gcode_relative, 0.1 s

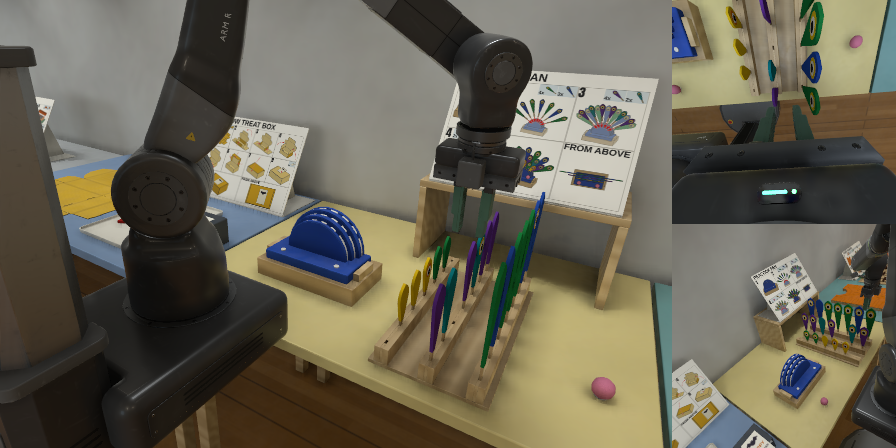R 305 -360 299, 10 1 -99, 0 -100 -1, 24. Base. Camera -319 -504 557, 79 47 -40, 53 -85 3

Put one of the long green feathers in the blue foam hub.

G91 G1 X-2.1 Y-15.6 Z-8.3 A-0.1 B-0.3 C0.0 S24.1
